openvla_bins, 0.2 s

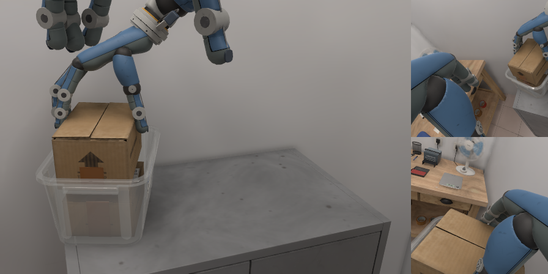R -233 -36 963, -8 98 16, -99 -7 -9, 148, tips 27 -17 196, 37 158 200, 7 157 200, -22 155 193. L -70 -118 515, -3 92 38, 91 18 -38, 154, tips 26 17 196, 37 -167 198, 7 -168 200, -22 -169 194. Camera 581, 3 -92 -39

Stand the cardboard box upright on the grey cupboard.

135 100 117 128 128 128 222 128 128 128 128 128 128 128 128 128 128 128 128 129 128 127 128 128 128 255 128 128 128 128 128 128 128 128 128 128 128 128
